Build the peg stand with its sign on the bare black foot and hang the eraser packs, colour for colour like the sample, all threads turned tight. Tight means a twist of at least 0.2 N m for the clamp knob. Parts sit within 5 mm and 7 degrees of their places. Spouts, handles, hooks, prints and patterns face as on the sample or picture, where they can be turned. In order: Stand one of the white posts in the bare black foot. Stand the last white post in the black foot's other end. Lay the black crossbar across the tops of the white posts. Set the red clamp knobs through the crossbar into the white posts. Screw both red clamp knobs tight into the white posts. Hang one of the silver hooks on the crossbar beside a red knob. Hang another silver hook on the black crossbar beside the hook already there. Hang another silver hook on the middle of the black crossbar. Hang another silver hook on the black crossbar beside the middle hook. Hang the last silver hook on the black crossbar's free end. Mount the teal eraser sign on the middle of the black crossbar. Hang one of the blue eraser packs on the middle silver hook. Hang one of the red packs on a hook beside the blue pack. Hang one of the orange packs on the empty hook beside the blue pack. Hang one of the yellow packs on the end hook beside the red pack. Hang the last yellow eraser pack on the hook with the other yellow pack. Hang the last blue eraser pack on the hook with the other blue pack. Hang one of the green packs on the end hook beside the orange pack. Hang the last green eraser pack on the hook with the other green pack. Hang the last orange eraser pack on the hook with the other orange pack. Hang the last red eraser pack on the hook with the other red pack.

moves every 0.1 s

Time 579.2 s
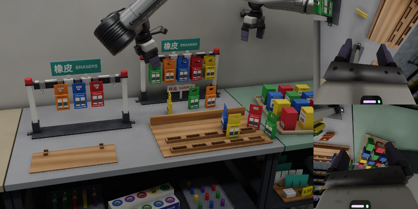C525 R622611668500600500585500553094e692561627 L502618594531594513538500408066e473566507

L538531534500519500500
L530544526500514500500
L521553518500510500500
L512553510500506500500
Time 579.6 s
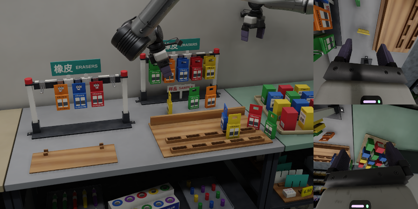C525 R622611669500600500585500553094e692561627 L514632605533594506518500402066e484575524

L506547505
L501534501
L500522499500500500500
L499511500
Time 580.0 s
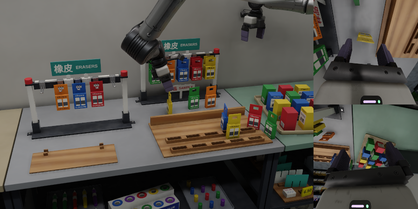C525 R622611668500600500585500553094e692561627 L517651607534594504514500401066e490579529

hold
hold
hold
L500506500
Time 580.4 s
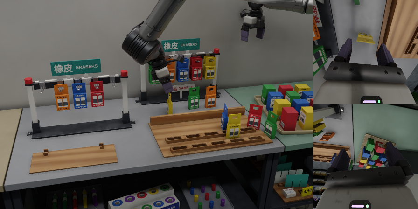C525 R622611668500600500585500553094e692561627 L517652607534594505514500401066e490580529

L501513500
L501518500
L500520500
L499519500
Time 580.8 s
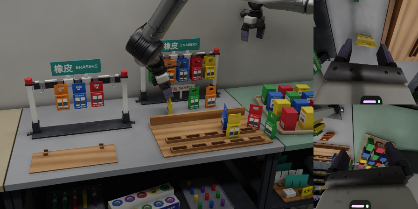C525 R622611668500600500585500553094e692561627 L517660607534594504514500401066e493581531

L500515500500500500483
L500508500
hold
hold
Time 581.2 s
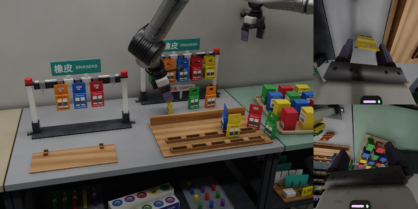C525 R622611668500600500585500553094e692561627 L517663607534594505514500401058e495582532

hold
hold
L500499500
L500492500
L499484499500499500495
